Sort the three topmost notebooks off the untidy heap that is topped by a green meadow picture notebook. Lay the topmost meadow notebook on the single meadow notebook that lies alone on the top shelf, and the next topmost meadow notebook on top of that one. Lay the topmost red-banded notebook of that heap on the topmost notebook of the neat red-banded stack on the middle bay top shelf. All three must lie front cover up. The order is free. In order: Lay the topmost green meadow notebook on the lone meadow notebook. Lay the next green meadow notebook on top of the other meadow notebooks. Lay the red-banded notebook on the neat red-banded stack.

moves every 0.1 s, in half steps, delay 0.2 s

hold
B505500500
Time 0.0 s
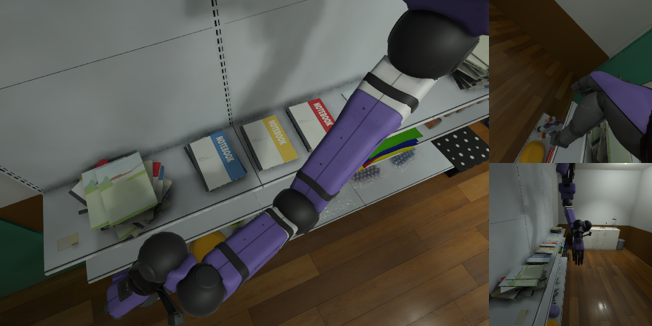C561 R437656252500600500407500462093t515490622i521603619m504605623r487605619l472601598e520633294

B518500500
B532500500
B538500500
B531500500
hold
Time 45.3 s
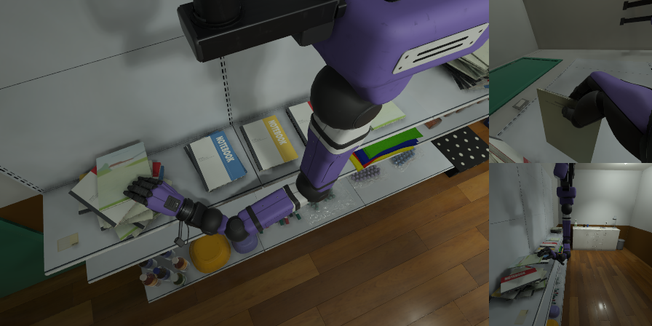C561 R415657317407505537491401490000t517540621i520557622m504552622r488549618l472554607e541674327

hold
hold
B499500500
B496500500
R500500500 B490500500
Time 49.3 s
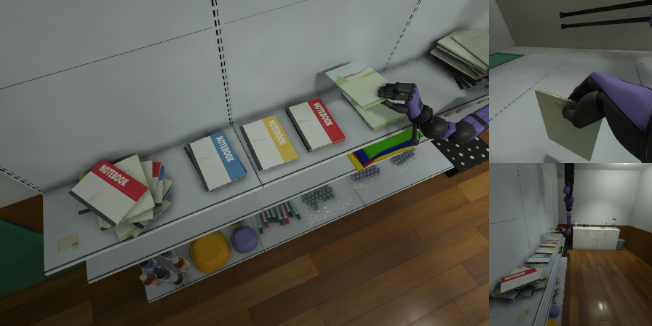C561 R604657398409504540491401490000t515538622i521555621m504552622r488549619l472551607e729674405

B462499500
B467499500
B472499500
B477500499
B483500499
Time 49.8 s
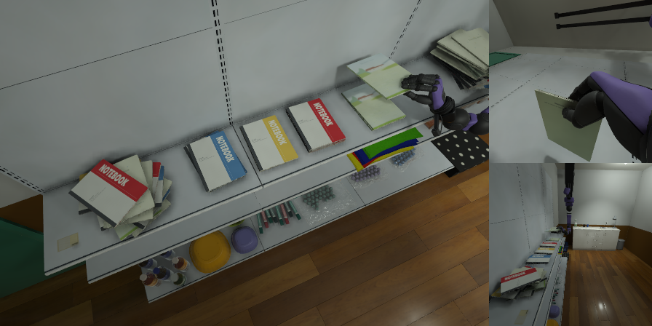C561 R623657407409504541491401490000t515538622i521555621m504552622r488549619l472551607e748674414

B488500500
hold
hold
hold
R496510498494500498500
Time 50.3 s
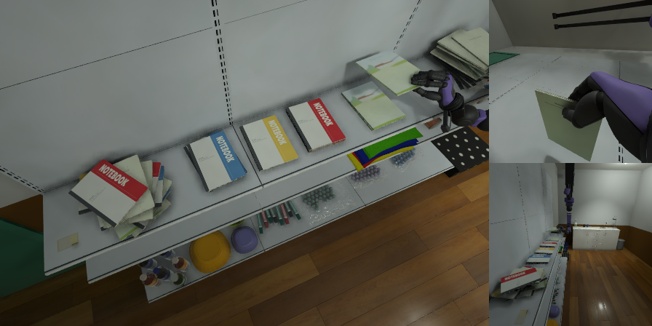C561 R631657410409504541491401490000t515538622i521555621m504552622r488549619l472551607e756674417

R492524499489500495500
R486538498481502494500
R483548499475504492500
R484554498471502490500
R487556501472502489500
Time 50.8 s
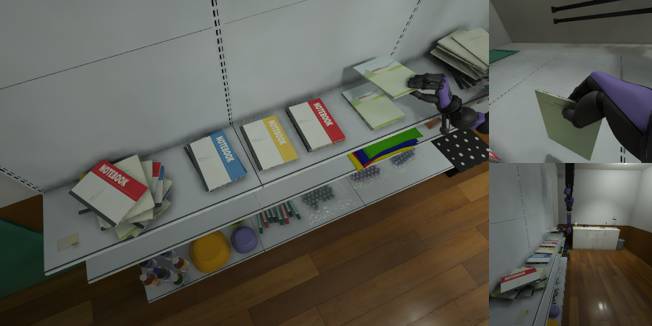C561 R629662410409509541489401497000t515538622i521555621m504552622r488549619l472551607e753674415

R491554505480502492500
R494548504489502495500t498515494i500490497m500496498
R497534503t499505498i500497499m500499499r500499500
R499522502t500499500i500501500m500501500r500501500l500501500
R500512500t500498500i499502501m500502500r500502500l500502500
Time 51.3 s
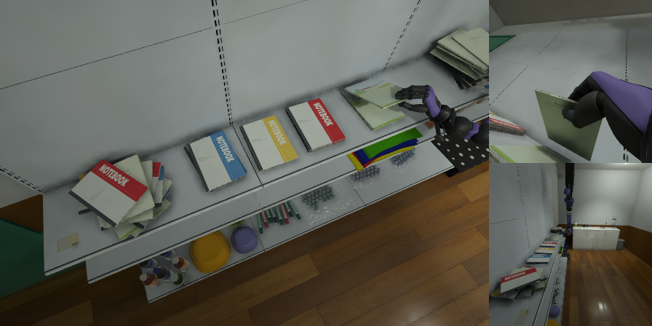C561 R626676410411523539482403517001t515538622i521555621m504552622r488549619l472551607e747674412

R500510496501500498500t499497500i500503501m500504500r500504500l500504501
R498510495496500488500t500497500i500504501m500505500r500505500l500505501
R498514495494498478500t500489499i500511501m500513500r500515501l500516501
R498516495492498471500t500484499i500514501m500516500r500520501l500519500
R498518495491498468500t500484498i500511500r500515500l500514500
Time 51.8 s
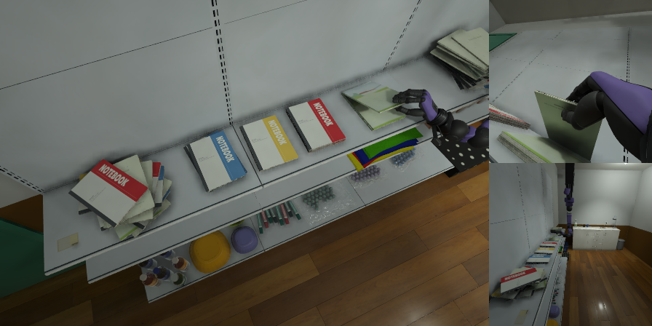C561 R626680409412526539479404518009t515533622i521559622m504557622r488553619l472555607e746674411

R496520494491498468500t500489499r500508500l500508499
R497520497491496470500
R495520496491496470500t499500500
R494520498491498470500t500503500l501499500
R494518498491498470500t500504500l501498500
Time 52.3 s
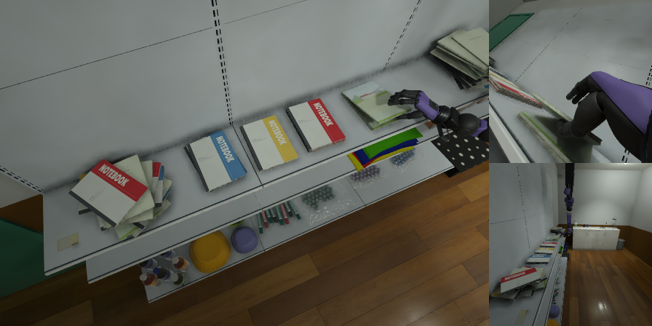C561 R625686408421551534455414524044t515514621i521573623m504572622r487573620l472575607e750674413

R496516500492498471500t500504500
R497510501495498481500t500504500
hold
Rt500503501
Rt499503501
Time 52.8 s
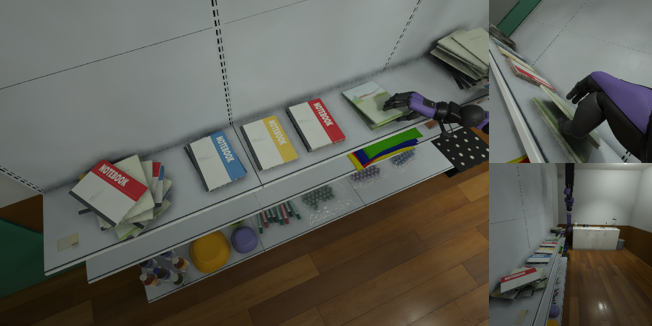C561 R624691408435570528435429528040t515518621i521573623m504573622r487573620l473573607e750674413

hold
hold
R505500493
R512500486t500501500
R518500477
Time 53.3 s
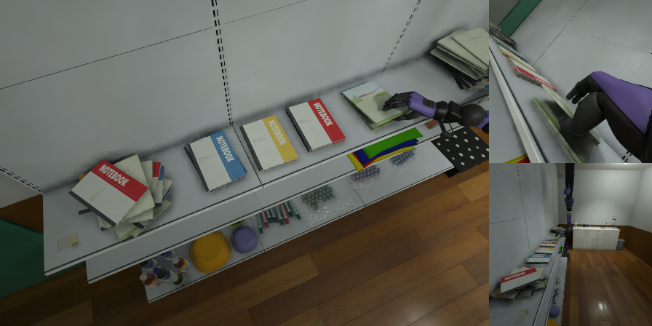C561 R624691407435571528435429528036t514521622i521573623m504573622r487573620l473573607e750674413

R521500470
R523500464t501501500
R526498459t501502500r500497500l500495501
R524484462t500501500i500492500m500491500r500494500l500491501
R518464466i500490500m500490500r500494500l500494500
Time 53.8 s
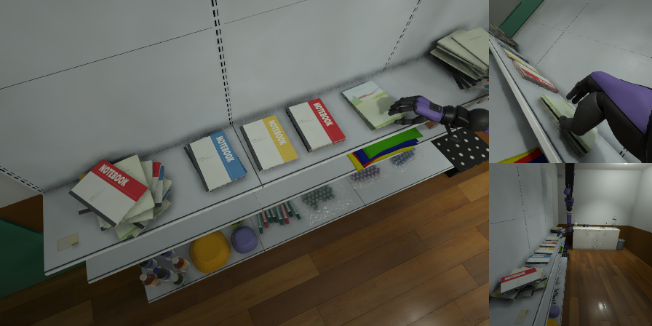C561 R629691401435571528435429528036t515522622i521573623m504573622r487573620l473573607e750674413

R492440484496502500500t500502499i500494500m500497500l500500499
R460426503486504498500t501511498i500500499r500496500l500500499
R427432524475504498500t500505500i500498500m500498500r500496500l500498500
R411450539468506498500t500503500l500501500
R401470546464506498500t500502501l500498500
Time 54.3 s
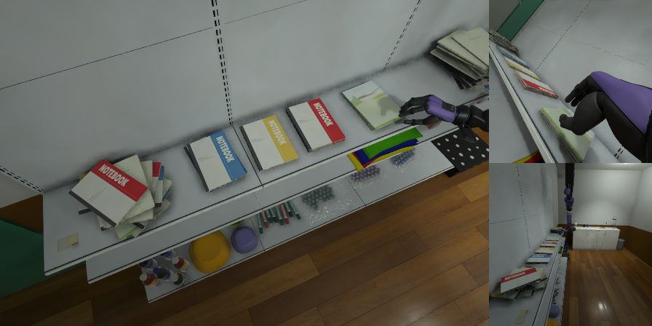C561 R629680395436572526435431532024t515526621i521565623m504566622r487566620l473567608e746674409

R398480545461506499500t500503501
R397490546461506499500t500501500l500501500
R396496544461508499500t500509497i500494499m500497500l499500500
R394498543461508499500t500503499i500499500m500501500l500499500
R396502544461506499500t500508498i500496499m500499499
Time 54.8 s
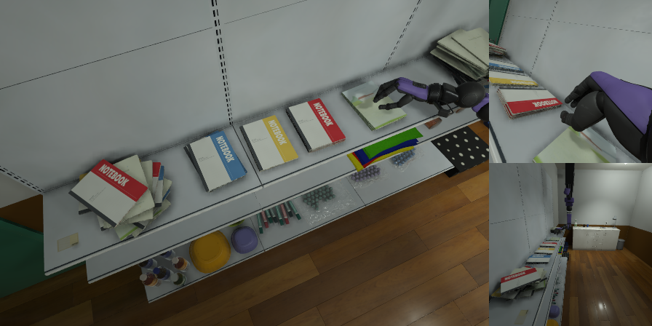C561 R605672405438578506436445555016t515531622i521563623m504563622r488563620l473565608e728670404

R398504543463506500500t500497502i500503501m500501501
R406504539466506499500m500500501
R421504528472504499500
R443504522478504500500
R468504511487502499500
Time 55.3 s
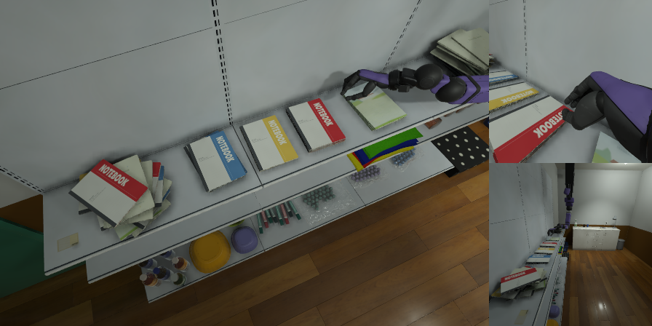C561 R579672415438577484440466573012t515535622i521561622m504562623r488563620l473564608e707662407

hold
hold
hold
R500502500
hold
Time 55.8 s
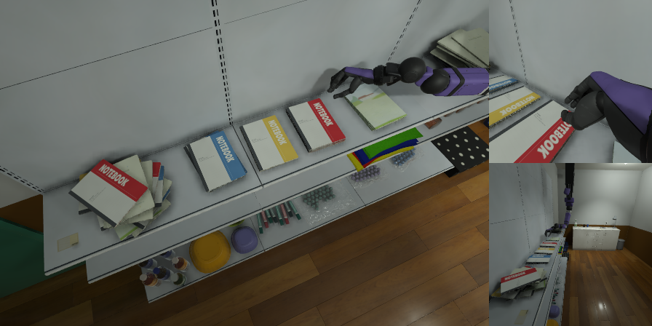C561 R571672418438575478441474576014t515533622i521562623m504562623r488563620l473564608e701658409

B503500500
B508500500
B515500500
B521500500
B527501500
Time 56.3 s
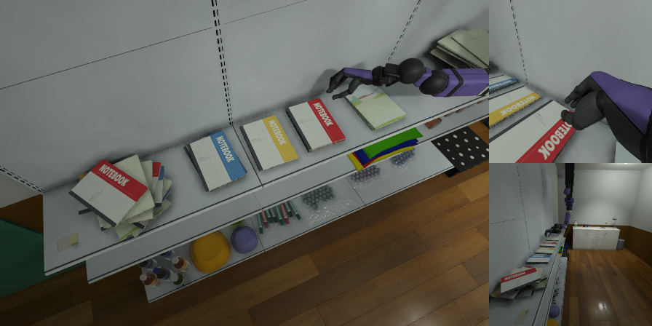C561 R569673417438575478441474576014t515533622i521562623m504562623r488563620l473564608e699658408

B532501500
B538501500
B543501500
B547501500
B552501500
